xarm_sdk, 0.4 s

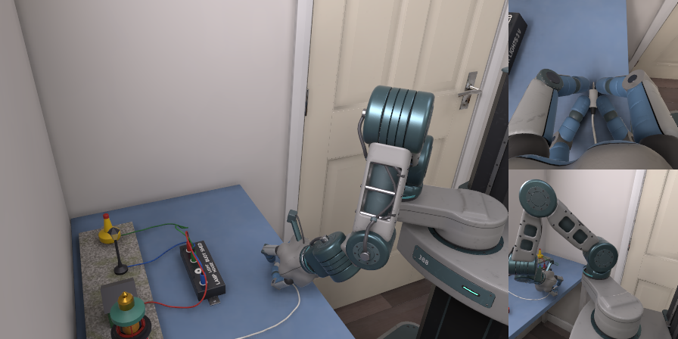R 392 -246 24, -9 -75 -66, -64 55 -54, 20, tips 0 -20 156, 18 0 156, 0 19 156, -19 0 156. Camera 881 338 699, -50 -72 -48, -82 57 1
arm.set_servo_cartesian([392.3, -246.4, 23.7, -140.6, -31.9, -154.3])
arm.set_gripper_position(105)
arm.move_thumb(0.0, -20.0, 156.1)
arm.move_index(18.1, 0.0, 155.6)
arm.move_middle(0.0, 18.9, 155.6)
arm.move_ring(-18.8, 0.0, 156.0)

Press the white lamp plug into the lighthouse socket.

arm.set_servo_cartesian([395.6, -247.1, 36.1, -141.0, -32.1, -153.9])
arm.set_gripper_position(101)
arm.move_thumb(0.0, -20.1, 156.2)
arm.move_index(18.5, 0.0, 155.5)
arm.move_middle(0.0, 18.6, 155.2)
arm.move_ring(-18.0, 0.0, 155.4)
